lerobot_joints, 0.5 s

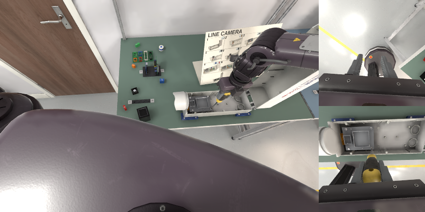R joints 106 28 -128 98 -58 10 -50, 484 -148 1052, 0 0 -100, 46 -89 0, 31. L joints 67 136 -101 121 -58 1 -47, 108 539 1054, -1 0 -100, 87 -50 0, 44. Torso joints 913. Base. Head 20 66. Camera 110 23 1601, 38 14 -91, 34 -94 0
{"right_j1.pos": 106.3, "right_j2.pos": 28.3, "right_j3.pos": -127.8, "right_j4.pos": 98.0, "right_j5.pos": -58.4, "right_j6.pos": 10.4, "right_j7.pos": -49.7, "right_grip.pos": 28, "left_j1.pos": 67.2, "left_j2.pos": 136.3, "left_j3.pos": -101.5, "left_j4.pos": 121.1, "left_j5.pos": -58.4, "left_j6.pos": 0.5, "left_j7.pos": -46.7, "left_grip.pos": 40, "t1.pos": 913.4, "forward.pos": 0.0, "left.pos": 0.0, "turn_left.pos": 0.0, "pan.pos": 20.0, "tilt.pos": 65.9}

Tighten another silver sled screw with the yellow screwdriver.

{"right_j1.pos": 106.0, "right_j2.pos": 28.2, "right_j3.pos": -127.5, "right_j4.pos": 97.3, "right_j5.pos": -58.9, "right_j6.pos": 10.3, "right_j7.pos": -111.7, "right_grip.pos": 0, "left_j1.pos": 67.2, "left_j2.pos": 136.4, "left_j3.pos": -101.4, "left_j4.pos": 121.1, "left_j5.pos": -58.5, "left_j6.pos": 0.6, "left_j7.pos": -46.6, "left_grip.pos": 40, "t1.pos": 912.7, "forward.pos": 0.1, "left.pos": -0.1, "turn_left.pos": 0.0, "pan.pos": 19.9, "tilt.pos": 65.9}
